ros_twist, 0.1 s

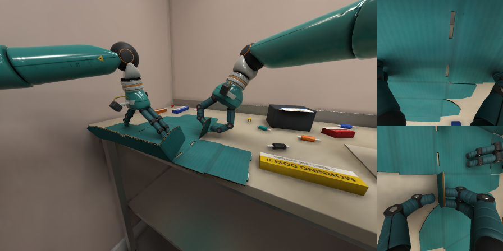R 563 122 28, -24 46 -86, 12 89 44, 12, tips 0 -17 129, 12 12 130, -12 12 131. L 518 331 -2, 15 -4 -99, 17 99 -2, 126, tips 0 102 125, 12 -102 128, -12 -102 129. Base. Head 22 19. Camera 190 34 162, 88 35 -32, 37 -93 0

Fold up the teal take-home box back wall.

right_twist: {linear: {x: 0.000, y: 0.000, z: 0.000}, angular: {x: 0.00, y: 0.00, z: 0.00}}
right_gripper: {position: 0.004}
right_thumb: {thumb_x: 0.000, thumb_y: 0.011, thumb_z: 0.001}
right_index: {index_x: 0.000, index_y: -0.014, index_z: 0.000}
right_middle: {middle_x: 0.000, middle_y: -0.014, middle_z: 0.000}
left_twist: {linear: {x: 0.000, y: 0.000, z: 0.000}, angular: {x: 0.00, y: 0.00, z: 0.00}}
left_gripper: {position: 0.126}
left_thumb: {thumb_x: 0.000, thumb_y: 0.000, thumb_z: 0.000}
left_index: {index_x: 0.000, index_y: 0.000, index_z: 0.000}
left_middle: {middle_x: 0.000, middle_y: 0.000, middle_z: 0.000}
cmd_vel: {linear: {x: 0.000, y: 0.000}, angular: {z: 0.00}}
head: {pan: 0.00, tilt: 0.00}
